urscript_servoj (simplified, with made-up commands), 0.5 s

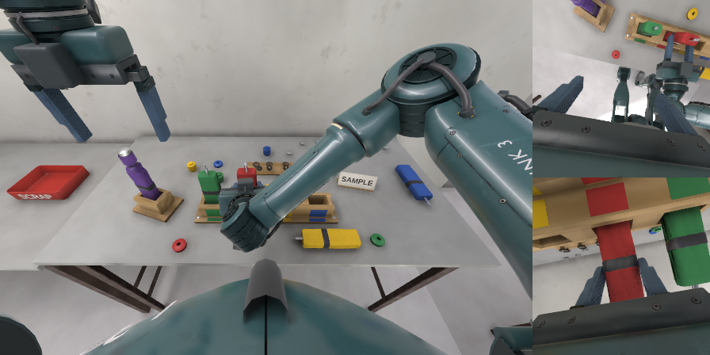R joints 103 -3 -123 115 -147 87 130, 452 48 126, 86 7 -50, -8 100 0, 50. L joints 141 50 -110 112 126 -98 58, 359 212 349, 0 0 -100, 0 -100 0, 110. Torso joints 351. Base. Head 0 45. Camera 111 0 501, 71 0 -71, 0 -100 0
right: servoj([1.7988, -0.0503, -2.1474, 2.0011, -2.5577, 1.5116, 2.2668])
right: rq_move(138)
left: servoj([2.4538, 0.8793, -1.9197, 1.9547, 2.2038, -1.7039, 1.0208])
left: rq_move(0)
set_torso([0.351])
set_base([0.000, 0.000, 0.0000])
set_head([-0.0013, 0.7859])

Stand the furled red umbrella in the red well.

right: servoj([1.7735, -0.0583, -2.1658, 1.9844, -2.5804, 1.5105, 2.2761])
right: rq_move(160)
